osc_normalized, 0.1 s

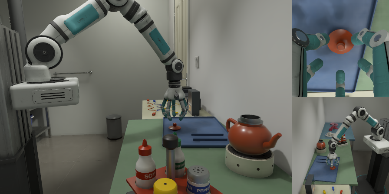R 618 59 75, 0 0 -100, -26 97 0, 67, tips 0 -42 147, 39 -13 147, 24 33 146, -25 33 147, -39 -12 146. Base. Camera 182 -820 348, 30 94 -17, 95 -31 -4

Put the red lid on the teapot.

[-0.003, 0.000, -0.022, 0.000, 0.000, 0.000, 0.18, 0.000, 0.012, 0.000, -0.012, 0.003, 0.000, 0.000, 0.000, 0.000, 0.009, -0.009, 0.000, 0.007, 0.000, 0.003, 0.000, 0.000, 0.000]
